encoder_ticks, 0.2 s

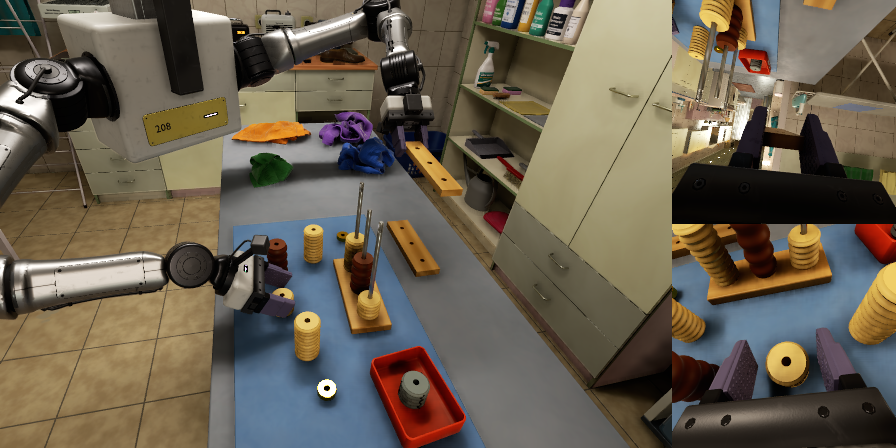R joints 61 51 -86 116 -148 26 39, 517 -111 54, 56 66 -50, 77 -64 0, 62. L joints 124 55 -125 116 84 -31 -154, 560 209 257, 57 -47 -67, 64 77 0, 35. Torso joints 409. Camera 878 -426 553, -50 64 -58, 76 65 5
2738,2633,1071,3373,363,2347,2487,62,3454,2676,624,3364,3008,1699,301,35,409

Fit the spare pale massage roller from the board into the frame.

2714,2627,1077,3356,345,2334,2484,62,3454,2676,625,3364,3007,1700,301,0,409
